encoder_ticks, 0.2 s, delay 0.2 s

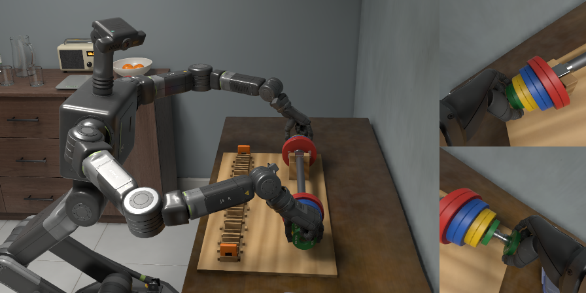R joints 81 48 -65 74 67 -61 27, 669 -314 97, 0 14 -99, 100 1 0, 38, tips 15 11 124, 15 83 125, 6 45 63, -10 43 56, -22 41 51. L joints 94 50 -86 77 73 -54 36, 664 299 99, 0 -14 -99, -100 -1 0, 39, tips 15 -9 125, 15 -82 125, 6 -45 63, -11 -43 56, -22 -42 51. Torso joints 192. Base. Camera 615 -1563 951, -12 90 -42, 99 11 -3
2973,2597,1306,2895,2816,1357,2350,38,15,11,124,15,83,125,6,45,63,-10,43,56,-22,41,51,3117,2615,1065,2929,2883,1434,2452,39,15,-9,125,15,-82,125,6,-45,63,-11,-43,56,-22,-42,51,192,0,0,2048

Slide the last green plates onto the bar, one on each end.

2986,2580,1281,2921,2794,1353,2403,23,18,43,117,18,50,118,6,45,62,-10,43,56,-21,41,52,3118,2614,1066,2931,2884,1434,2453,24,18,-43,119,18,-50,119,6,-45,63,-11,-43,56,-22,-42,51,192,0,0,2048
